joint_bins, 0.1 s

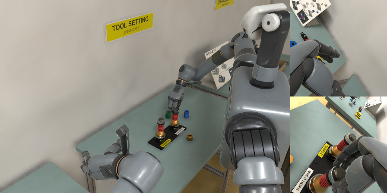R joints 10 101 -61 85 -18 53 57, 379 -489 1000, 0 0 -100, 36 93 0, 29, tips 9 24 123, 25 67 124, 6 71 124, -13 40 59. L joints -17 48 36 129 -92 67 -103, 443 258 1308, 32 -90 -30, -80 -43 42, 96, tips 17 13 122, 29 -106 123, 6 -107 125, -18 -107 121. Torso joints 833. Base. Camera 166 764 1807, 26 -83 -50, -95 -31 1

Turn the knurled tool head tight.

123 133 128 136 140 116 131 37 128 128 128 128 129 128 128 128 128 128 128 128 128 128 128 128 128 128 128 255 128 128 128 128 128 128 128 128 128 128 128 128 128 128 128 128
